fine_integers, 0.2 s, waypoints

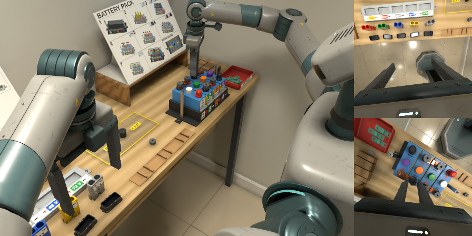R 630 -465 134, -1 0 -100, -29 96 0, 31. L 451 287 292, 0 0 -100, 0 -100 0, 128. Base. Camera 81 565 803, 41 -67 -62, -85 -53 0
63026,-46543,13416,4600,-31005,26,3069,45141,28668,29180,31409,8,-20,12800,0,0,0

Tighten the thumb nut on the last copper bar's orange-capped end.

63008,-46552,13345,13971,-28095,-77,3069,45115,28688,29171,31405,10,-3,12800,28,34,1
